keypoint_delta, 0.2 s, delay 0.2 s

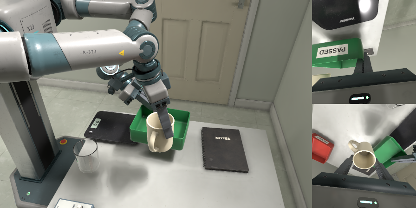R 24 475 541, 24 97 7, -30 0 95, 78. L 20 598 751, 76 62 -21, 26 0 96, 2. Camera 700, 0 60 80, 100 0 0

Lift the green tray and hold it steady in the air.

R493467605496500510502500491 L475478512493499475492499485
